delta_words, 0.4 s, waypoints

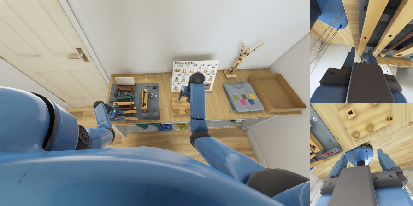R 230 696 410, 0 100 0, 98 0 -21, 94. L -269 900 364, 61 79 -6, 9 1 100, 37. Base. Camera 1708, 0 88 48, 100 0 0

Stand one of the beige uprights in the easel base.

R right 0 L down 37 tipaway 1
